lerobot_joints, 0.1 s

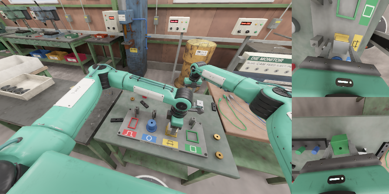R joints 89 18 -97 52 -86 83 -155, 778 -165 57, 0 1 -100, 16 -99 -1, 48. L joints 90 12 -94 110 88 -86 9, 435 -57 79, 0 0 -100, -100 0 0, 60. Torso joints 582. Base. Camera 139 19 557, 70 17 -69, 24 -97 0
{"right_j1.pos": 88.9, "right_j2.pos": 18.1, "right_j3.pos": -97.1, "right_j4.pos": 52.4, "right_j5.pos": -86.2, "right_j6.pos": 83.0, "right_j7.pos": -154.9, "right_grip.pos": 44, "left_j1.pos": 89.6, "left_j2.pos": 11.7, "left_j3.pos": -94.4, "left_j4.pos": 110.4, "left_j5.pos": 87.9, "left_j6.pos": -85.8, "left_j7.pos": 8.8, "left_grip.pos": 54, "t1.pos": 581.5, "forward.pos": 0.0, "left.pos": 0.0, "turn_left.pos": 0.0}

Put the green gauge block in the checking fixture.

{"right_j1.pos": 91.2, "right_j2.pos": 24.7, "right_j3.pos": -97.6, "right_j4.pos": 67.0, "right_j5.pos": -86.1, "right_j6.pos": 83.5, "right_j7.pos": -145.6, "right_grip.pos": 35, "left_j1.pos": 91.5, "left_j2.pos": 12.5, "left_j3.pos": -92.3, "left_j4.pos": 110.3, "left_j5.pos": 90.5, "left_j6.pos": -87.6, "left_j7.pos": 9.4, "left_grip.pos": 54, "t1.pos": 586.3, "forward.pos": 0.1, "left.pos": 0.1, "turn_left.pos": 0.0}
